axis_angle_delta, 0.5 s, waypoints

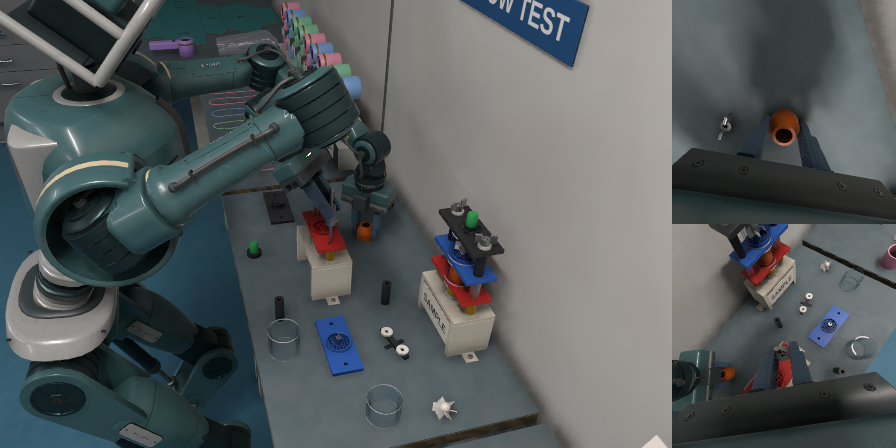R 397 -48 201, 46 -39 -80, -64 -77 0, 17. L 527 111 19, 0 0 -100, 71 -71 0, 39. Base. Camera 159 -887 790, 23 78 -58, 96 -27 3

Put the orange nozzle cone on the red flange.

right position: 0.0 0.0 -4.4; rotation: 0.86 -0.02 0.51 0.2; gripper: 0.0
left position: 0.0 0.0 0.0; gripper: 3.3
base: 0.0 0.0 0.0
